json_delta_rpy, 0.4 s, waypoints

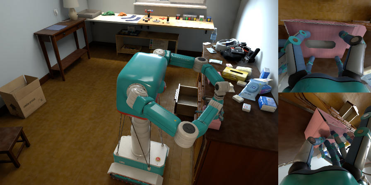R 494 -37 94, 11 57 -81, 15 80 58, 0, tips 0 -6 122, 98 0 106, 0 6 123, -58 0 123. L 512 41 77, -2 3 -100, -77 64 4, 94, tips 0 54 123, 54 0 123, 0 -54 123, -54 0 123. Base. Camera 299 -1032 924, -24 78 -58, 96 29 0

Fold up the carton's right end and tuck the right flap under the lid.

{"right": {"position": {"x": 1.0, "y": -20.2, "z": -10.1}, "rotation": {"roll": -10.5, "pitch": 2.3, "yaw": -0.3}, "thumb": {"thumb_x": 0.0, "thumb_y": 1.5, "thumb_z": -0.3}, "index": {"index_x": 0.6, "index_y": 0.0, "index_z": -0.7}, "middle": {"middle_x": 0.0, "middle_y": -2.9, "middle_z": -1.3}, "ring": {"ring_x": -0.5, "ring_y": 0.0, "ring_z": -0.1}}, "left": {"position": {"x": -0.5, "y": 1.0, "z": -3.3}, "rotation": {"roll": 0.5, "pitch": 0.5, "yaw": 0.1}, "index": {"index_x": -0.1, "index_y": 0.0, "index_z": 0.1}, "ring": {"ring_x": -0.6, "ring_y": 0.0, "ring_z": 0.5}}}
